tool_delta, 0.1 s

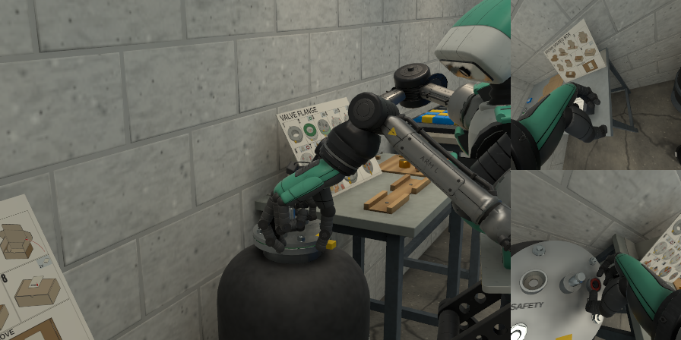R 107 531 1487, 0 100 0, -50 0 86, 18, tips 17 24 107, 17 69 108, 7 44 67, -10 42 58, -22 41 53. L 57 336 838, 1 100 1, 99 -1 -16, 44, tips 15 -17 125, 24 -76 125, 6 -77 125, -10 -40 66, -22 -39 60. Base. Camera 567, -1 26 97, 100 3 0

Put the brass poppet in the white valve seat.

R500500500500500500499t500500500i500500500m500500506r500499504l500499503 L500500500500500500499t500500500r500500500l500500499
